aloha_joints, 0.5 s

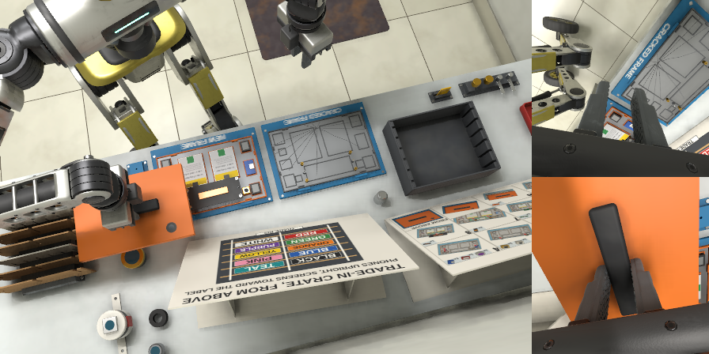R joints 77 58 -71 126 -91 101 0, 350 -210 115, 0 0 -100, -92 38 0, 23. L joints 122 70 -102 130 -69 97 -30, 310 255 201, 0 0 -100, 100 -1 0, 25. Torso joints 323. Base. Camera 685 -84 989, -25 15 -96, 58 81 -2
[2.134, 1.215, -1.772, 2.271, -1.209, 1.700, -0.517, 0.23, 1.344, 1.004, -1.240, 2.199, -1.587, 1.756, -0.004, 0.21, 0.323, 0.000, 0.000, 0.000]

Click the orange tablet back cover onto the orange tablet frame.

[2.133, 1.216, -1.772, 2.272, -1.210, 1.699, -0.517, 0.23, 1.337, 0.688, -1.302, 2.134, -1.660, 1.766, 0.235, 0.12, 0.323, 0.000, 0.000, 0.000]
